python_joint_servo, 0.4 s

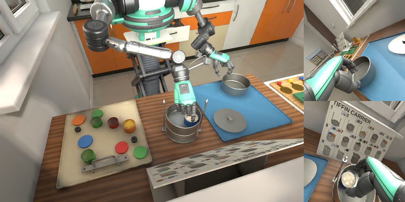R joints 88 25 -96 82 45 -66 94, 632 -48 125, 8 17 -98, 94 -35 2, 42, tips 15 7 125, 15 85 126, 6 43 73, -10 40 65, -21 39 58. L joints 5 39 -29 131 -23 -98 78, 429 279 90, 24 24 -94, -67 -66 -34, 29, tips 15 -25 125, 23 -69 126, 7 -69 125, -10 -40 66, -22 -39 59. Torso joints 254. Base. Camera 987 -325 624, -68 22 -70, 35 94 -5
right.servo_j([1.543, 0.436, -1.667, 1.435, 0.786, -1.159, 1.632])
right.gripper.move(0.042)
right.move_thumb(0.015, 0.007, 0.125)
right.move_index(0.015, 0.085, 0.126)
right.move_middle(0.006, 0.043, 0.073)
right.move_ring(-0.010, 0.040, 0.065)
right.move_little(-0.021, 0.039, 0.058)
left.servo_j([0.092, 0.688, -0.501, 2.279, -0.408, -1.717, 1.360])
left.gripper.move(0.029)
left.move_thumb(0.015, -0.025, 0.125)
left.move_index(0.023, -0.069, 0.126)
left.move_middle(0.007, -0.069, 0.125)
left.move_ring(-0.010, -0.040, 0.066)
left.move_little(-0.022, -0.039, 0.059)
torso.move(0.254)
base.move(0.000, 0.000, 0.000)

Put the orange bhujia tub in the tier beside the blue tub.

right.servo_j([1.683, 0.585, -1.670, 1.615, 0.903, -1.350, 1.510])
right.move_middle(0.006, 0.043, 0.074)
right.move_ring(-0.010, 0.040, 0.066)
right.move_little(-0.021, 0.039, 0.059)
left.servo_j([0.093, 0.688, -0.501, 2.279, -0.408, -1.718, 1.360])
left.move_middle(0.006, -0.069, 0.125)
left.move_little(-0.021, -0.039, 0.059)
